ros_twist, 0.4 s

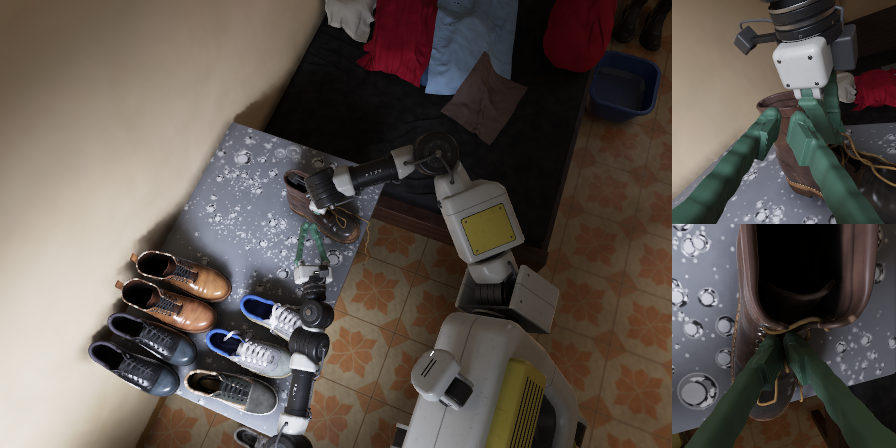R 681 -430 134, 16 -24 -96, 1 -97 25, 2. L 667 -307 218, 47 -88 3, -75 -42 -50, 7. Camera 352 135 1540, 17 -34 -93, -93 -38 -4

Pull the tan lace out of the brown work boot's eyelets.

right_twist: {linear: {x: -0.024, y: -0.001, z: 0.003}, angular: {x: 0.00, y: 0.00, z: 0.00}}
right_gripper: {position: 0.000}
left_twist: {linear: {x: 0.000, y: 0.000, z: 0.000}, angular: {x: 0.00, y: 0.00, z: 0.00}}
left_gripper: {position: 0.009}
